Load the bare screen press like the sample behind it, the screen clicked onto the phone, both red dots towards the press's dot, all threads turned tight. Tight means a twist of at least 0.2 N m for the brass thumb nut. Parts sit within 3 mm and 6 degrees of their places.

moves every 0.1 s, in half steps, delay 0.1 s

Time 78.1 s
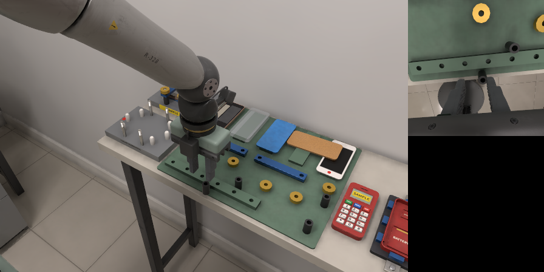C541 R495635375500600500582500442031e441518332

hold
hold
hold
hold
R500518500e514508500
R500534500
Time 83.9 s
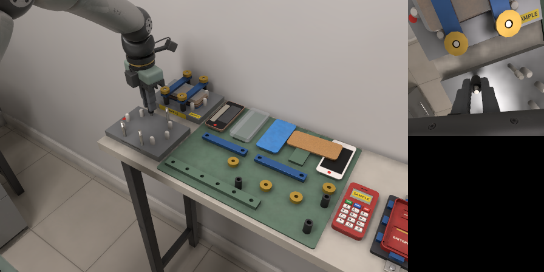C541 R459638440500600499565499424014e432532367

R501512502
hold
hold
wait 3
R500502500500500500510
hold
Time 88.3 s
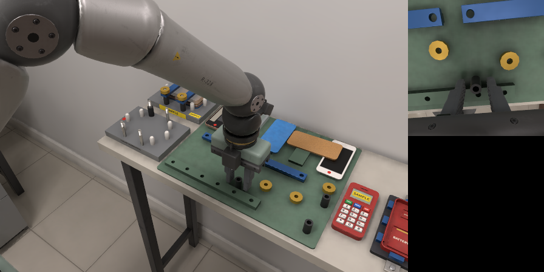C541 R514643376500600500582500443032e456530333

hold
R500500500
hold
R500500500500500500494
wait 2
R500482500
R495462503
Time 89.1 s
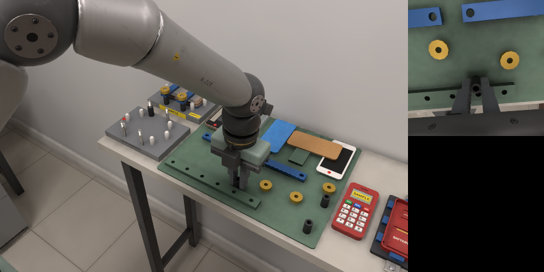C541 R514643376500600500582500443014e456530333

R469448519500496500500
R441444537500490500500
R420452549499488498500
R412466555497488500500
R408476557497486500500
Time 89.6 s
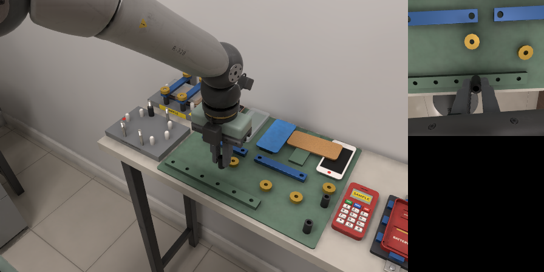C541 R502631383501600500585499447014e445521333

R407482556499486498500
R407486556499486498500
R407488559500486500500
R405490560500486500500
R407492559499488498500e470492516
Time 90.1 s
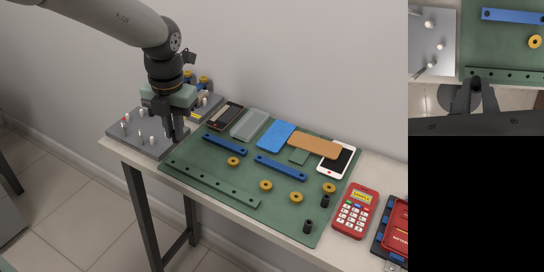C541 R477626398502600499591497459014e433515338

R407496559499488498500e475494520
R408498557499486498500e475498523
R413500554500486497500e477500526
R423504547502490499500
R450510530500494500500
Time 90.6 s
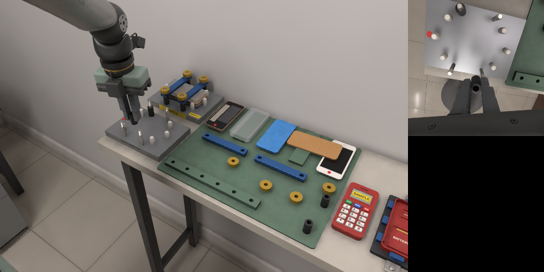C541 R451624414505600498596495471014e425514344

R474514516500496500500
R492510506
hold
hold
hold
hold
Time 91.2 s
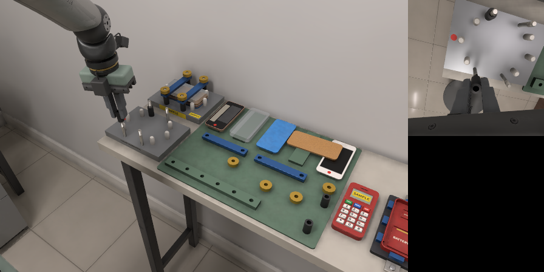C541 R444627418505600499596495474014e424515348

R500508500
R500516500
R498518501
R498518501
R500520500
R498518501
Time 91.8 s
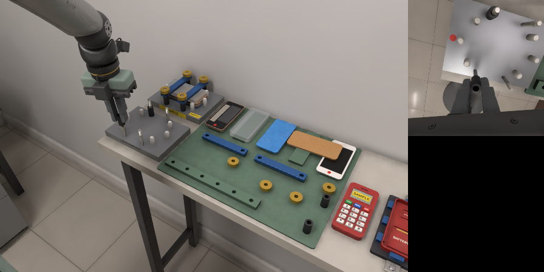C541 R444630418505600499596494474014e425516349

R498510501
hold
hold
hold
hold
R498512501501500504500
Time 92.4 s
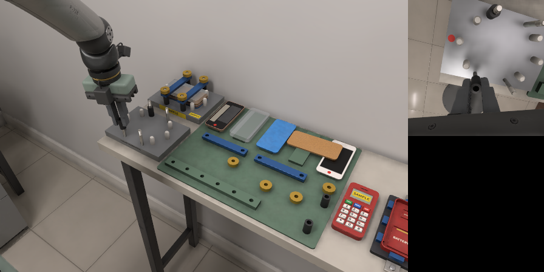C541 R444633418506600499596494474014e425517351

R500522500501500509500
R500530500501500509500
R500528500502500506500
R500522500
R500512500
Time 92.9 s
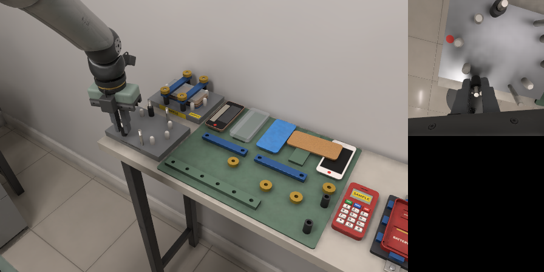C541 R444639418500600500597500474014e429520352

R500504500
hold
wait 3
R500502500500500500510
hold
hold
